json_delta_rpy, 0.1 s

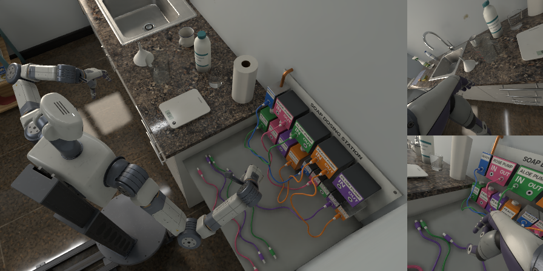R 358 -564 126, 13 33 -94, 99 -14 9, 15, tips 15 26 125, 15 69 125, 7 43 74, -10 40 66, -21 39 60. L 402 198 272, 0 0 -100, -100 0 0, 96, tips 15 12 123, 21 -106 124, 4 -106 125, -13 -107 122, -28 -104 102. Base. Camera -152 -688 1375, 42 26 -87, 47 -88 -4

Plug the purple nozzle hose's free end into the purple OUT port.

{"right": {"position": {"x": 1.3, "y": 15.6, "z": -12.1}, "rotation": {"roll": 5.0, "pitch": -0.1, "yaw": -2.7}}}
